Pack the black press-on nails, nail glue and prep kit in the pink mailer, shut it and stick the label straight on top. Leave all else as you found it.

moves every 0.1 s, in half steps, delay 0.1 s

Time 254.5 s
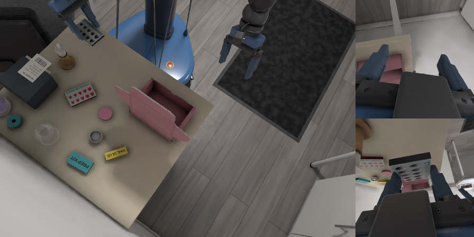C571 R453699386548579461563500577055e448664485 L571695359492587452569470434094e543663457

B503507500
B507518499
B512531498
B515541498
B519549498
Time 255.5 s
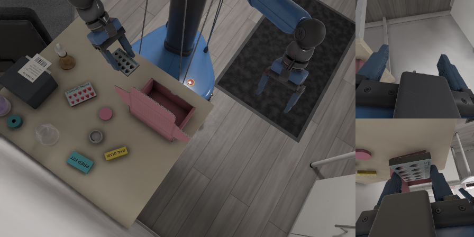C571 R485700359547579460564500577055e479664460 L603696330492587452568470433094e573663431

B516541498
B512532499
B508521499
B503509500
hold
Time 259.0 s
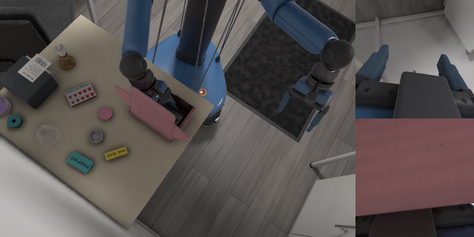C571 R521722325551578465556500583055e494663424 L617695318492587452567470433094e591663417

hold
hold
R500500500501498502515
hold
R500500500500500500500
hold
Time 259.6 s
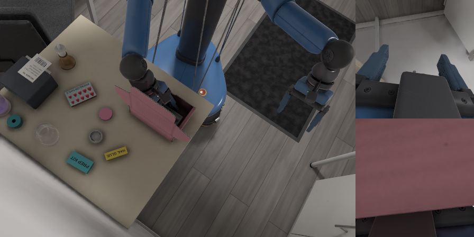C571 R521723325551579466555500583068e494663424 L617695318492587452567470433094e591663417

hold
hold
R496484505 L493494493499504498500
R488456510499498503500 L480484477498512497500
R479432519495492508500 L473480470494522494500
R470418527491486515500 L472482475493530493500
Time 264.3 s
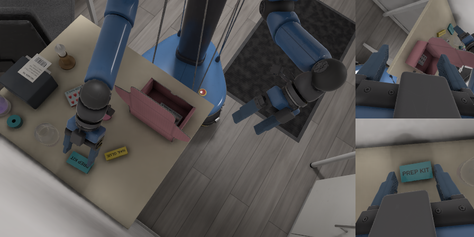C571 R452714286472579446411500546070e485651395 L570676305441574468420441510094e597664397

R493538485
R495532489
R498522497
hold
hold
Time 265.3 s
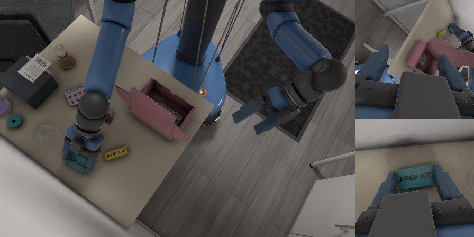C571 R451721283471579446412500547070e483647388 L570676305441574468420441510094e597664397

hold
hold
hold
hold
hold
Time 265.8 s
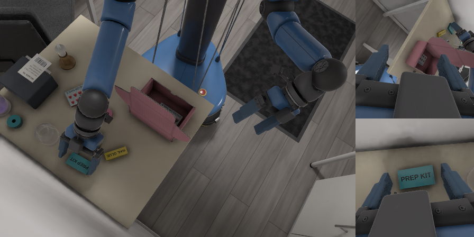C571 R451718283471579446412500547094e483647389 L570676305441574468420441510094e597664397

hold
R499510498
R498520494
R498522494
R498518497500498500500
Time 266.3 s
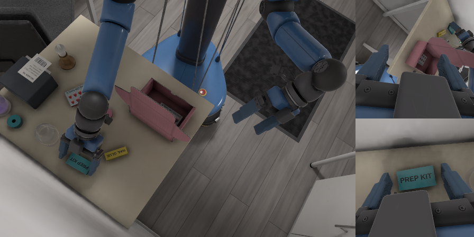C571 R450720282471579446412500547094e483645387 L570676305441574468420441510094e597664397

R499512498
hold
hold
R500498500
hold
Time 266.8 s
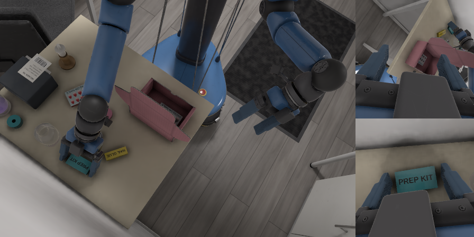C571 R450724281472579446411500546094e482644384 L570676305441574468420441510094e597664397

R500500500500500500478
hold
hold
hold
hold
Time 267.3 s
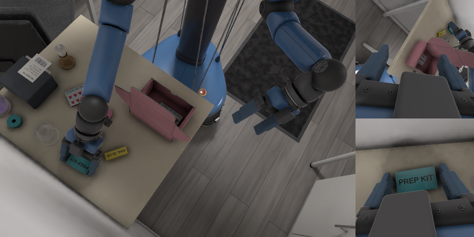C571 R450724281472579446411500546082e482644384 L570676305441574468420441510094e597664397

hold
R499496503
R499474510500498500500
R500450522502496499500
R499436539502494499500
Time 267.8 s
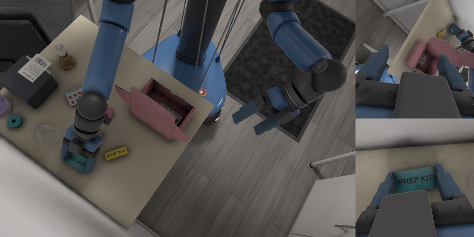C571 R450720283473579445411500545074e482646387 L570676305441574468420441510094e597664397

R499430553502490499500
R502430565502488499500
R502432573503488498500
R504434576503488498500
R505434578503490498500
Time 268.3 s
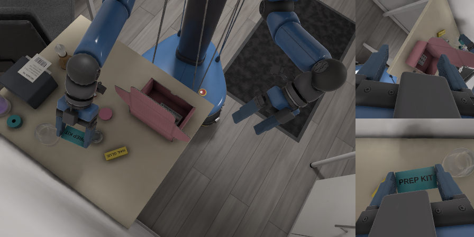C571 R450700300479581445407501536074e485657407 L570676305441574468420441510094e597664397

R510434579502496496500
R516434580
R527436578500508496500
R538440573498516494500
R553446568497520495500
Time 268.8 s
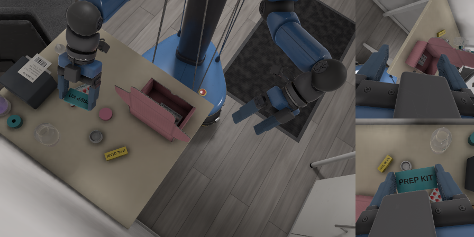C571 R455682321482581445407504537074e489662423 L570676305441574468420441510094e597664397

R566454565496520498500
R576468558499514498500
R585482550501508502500
R589504535500506504500
R592528517500504504500
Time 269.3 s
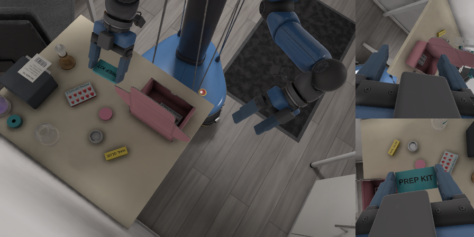C571 R476673337475580446413505548074e494664438 L570676305441574468420441510094e597664397

R589548497502502503500
R582560483502502503500
R574566471499504503500
R569568467499506503500
R567570467499506503500
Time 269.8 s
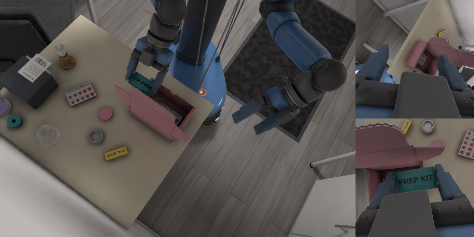C571 R498688334469580448415501552074e495664439 L570676305441574468420441510094e597664397

R565568465500504500500
R557556470500504500500
R544542479
R525524491500502500500
R508508497
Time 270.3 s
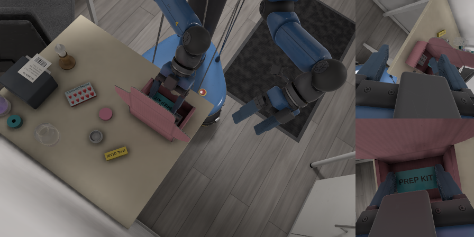C571 R513703327466579449417500556074e500663429 L570676305441574468420441510094e597664397

hold
hold
R500524500
R499550498
R497558499
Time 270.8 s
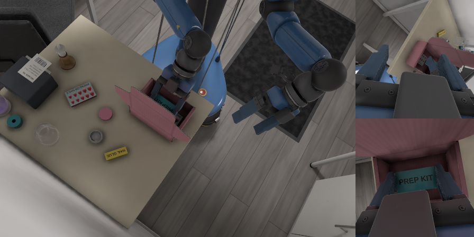C571 R514708326466579449417500556074e500663428 L570676305441574468420441510094e597664397

R497556499
R498544501500498500500
R501528502
R501512502
R500502500
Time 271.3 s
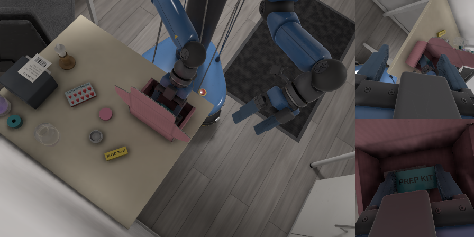C571 R513720326466579449417500555074e500663428 L570676305441574468420441510094e597664397

hold
hold
R500500500500500500518
hold
hold
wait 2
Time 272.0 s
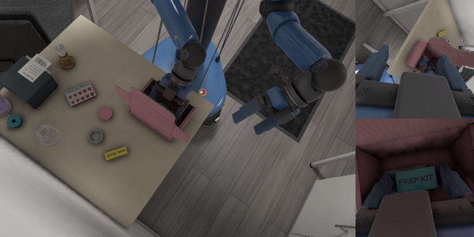C571 R513720326466579449417500555092e500663428 L570676305441574468420441510094e597664397

hold
R499494503
R498472508500498500500
R496448517500496500500
R480430527504488502500
R457426537508480505500
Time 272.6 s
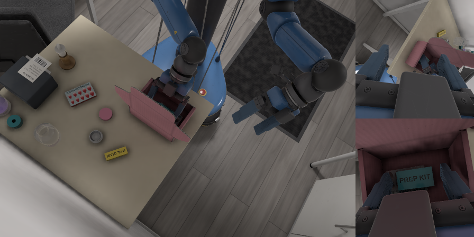C571 R513714328467579449416500554092e499664431 L570676305441574468420441510094e597664397

R435438540509474506500
R421452539509470506500
R412464538508468505500
R409474535508470505500
R406486532507472503500
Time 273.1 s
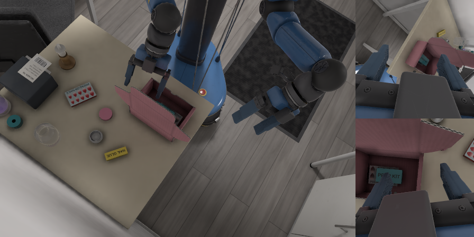C571 R495698339477582447405493530092e493664447 L570676305441574468420441510094e597664397

R406494527506474498500
R404502517507478496500
R404510502506478494500
R414518474504476495500
R428520447502472496500
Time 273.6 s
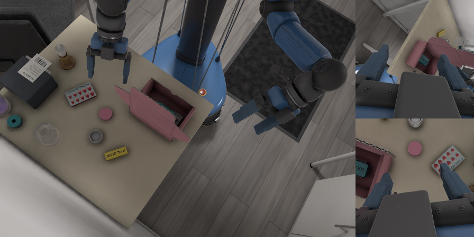C571 R469697344493585448400495506092e497664449 L570676305441574468420441510094e597664397

R450520423501470497500
R473516406498468501500
R500516400498470501500
R523518402498476501500
R541520409500482500500
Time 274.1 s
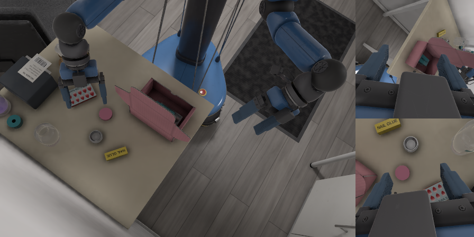C571 R458702323510585449403497477092e486662424 L570676305441574468420441510094e597664397

R556520416502488499500
R566520422503492498500
R569522429504496500500
R560518445503498501500
R546512461502498499500
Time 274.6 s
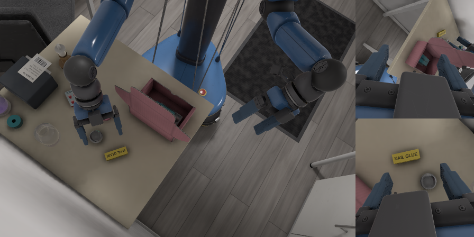C571 R472708300516586452406499467092e484656405 L570676305441574468420441510094e597664397

R526506481502498499500
R507500496
hold
hold
R504518495
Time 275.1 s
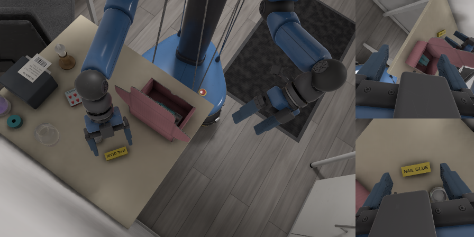C571 R478710294517587453406500465092e485654400 L570676305441574468420441510094e597664397

R505536490
R506544487
R505544485
R504540488
R503532491
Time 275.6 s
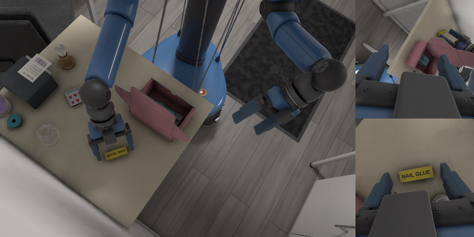C571 R479719292517587454406500465092e485652395 L570676305441574468420441510094e597664397

R502520496
hold
hold
hold
R500500500500500500476
hold
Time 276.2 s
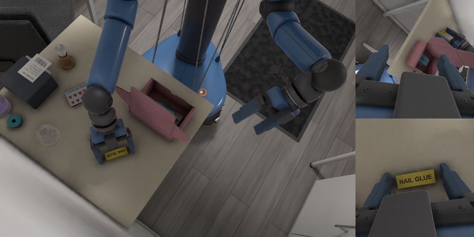C571 R480724290517587453406500465092e485650393 L570676305441574468420441510094e597664397

hold
hold
hold
hold
R501494502500500500496
R497476507
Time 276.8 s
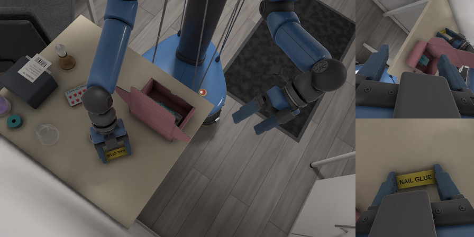C571 R480724290517587453406500465070e485650393 L570676305441574468420441510094e597664397

R491456515497500499500
R476452537495500496496
R463462560495498496508
R456472576493498497500
R455478581493500497500
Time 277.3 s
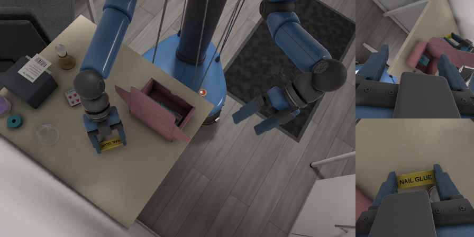C571 R475714298519585451406501465069e484656404 L570676305441574468420441510094e597664397

R458482582495500496500
R463482583493500497500
R469480584491500497500
R474478586487500494500
R490478585484500494500
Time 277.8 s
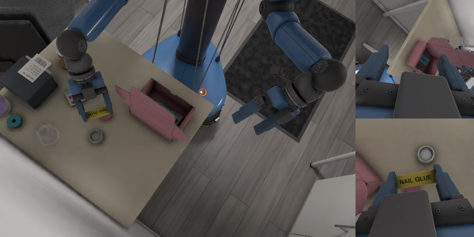C571 R464708321521581445406501465069e487663425 L570676305441574468420441510094e597664397

R509478580482500495500
R519480562485500495500
R519484540489500498500
R511492521494500499500
hold
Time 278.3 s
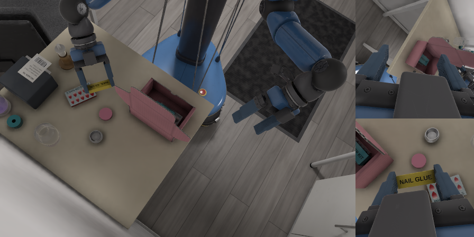C571 R465703340525571434406500465069e496664444 L570676305441574468420441511094e597664397

hold
hold
hold
B497505497
B490512493
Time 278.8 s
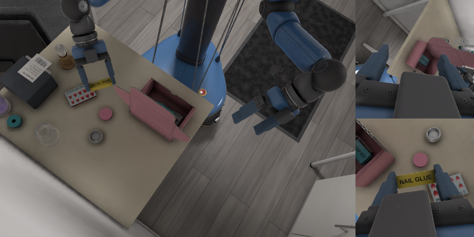C571 R466703341525571434406500465069e497664445 L570676305441574468420441510094e597664397

B483520488
B478526485
B474531482
B472534480
B472535479
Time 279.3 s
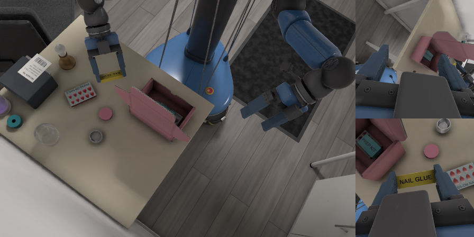C571 R475703350522571433405500469069e511664452 L577676310439574471421441514094e609664400

B474532481
B477528483
B481523486
B487516490
B494507495
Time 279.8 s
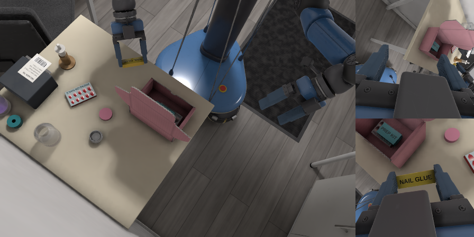C571 R490702363517571431403500476069e533664462 L589676315437574476422440520094e626664403

hold
hold
hold
hold
hold
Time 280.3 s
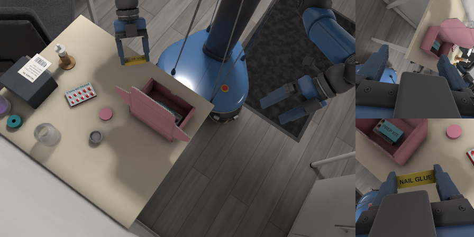C571 R490703364517571431403500477069e535664463 L589676315437574476422441520094e628664403

hold
hold
hold
hold
hold
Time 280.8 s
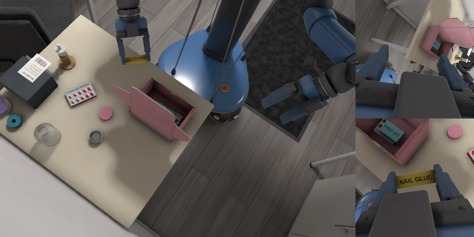C571 R491702364516571431403500477069e535664463 L590676316437574476422441520094e628664403

R500504500 L501504502
R501518502e500518500 L503518501e500518500
R501534502e500536500 L500536500e500536500
R500546500e500544500 L500546500e500544500
R499548498e500542500 L500546500e499542503
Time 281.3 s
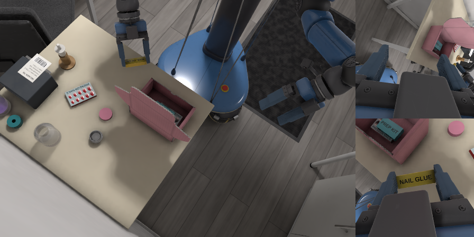C571 R491707364516571431403500477069e535668463 L590680316437574476422441520094e628668403

R500542500e500540500 L500542500e500540500
R500528500e500540500 L500530500e501540497
R501512502e500526500 L500514500e500526496
hold
R500500500
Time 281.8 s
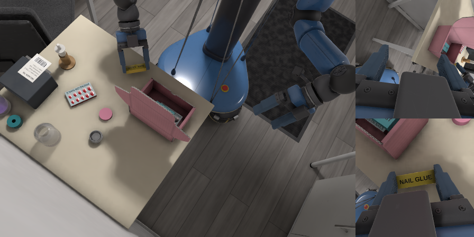C571 R491717364516571431403500477069e535678463 L590690316437574476422441520094e628678403

hold
hold
R502484492503510501500
R504466481506520498500
R507454474509526496500
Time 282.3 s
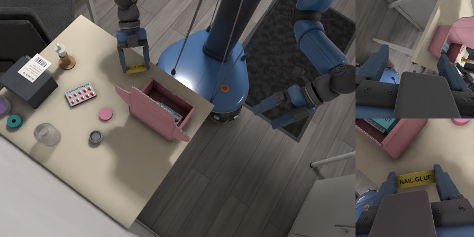C571 R491715363514571431402500480069e535678463 L590690316437574476422441520094e628678403

R508448468511530498500
R515450457512534500500
R523460447512534497500
R530476443512534497500
R535488439512534500500
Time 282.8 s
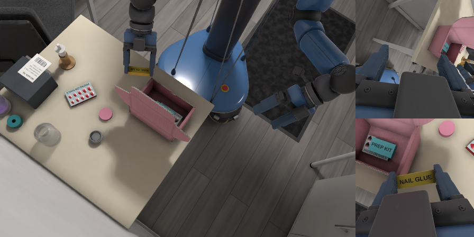C571 R495703353496578438400503509069e531678458 L590690316437574476422441520094e628678403

R537496440510534501500
R538502445510534501500
R541506442511536498500
R542510440509534496500
R537510447507526496500
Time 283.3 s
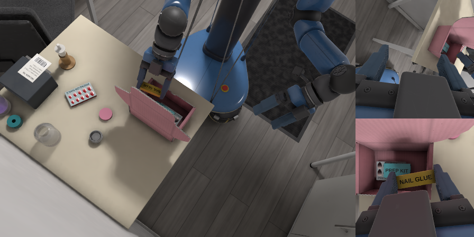C571 R505702336477584451409500542069e529676440 L590690316437574476422441520094e628678403

R529508460505520497500
R516504477502512499500
hold
hold
hold
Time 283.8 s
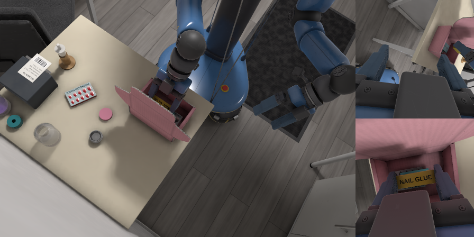C571 R512704327472587459417500556069e531673429 L590690315437574476422441520094e628678403

R498522501 L500500500500500500460
R499544498 L500500500500500500460
R499548498 L500500500500500500460
R500542500500502500500
R498534501 L501498502500500500460
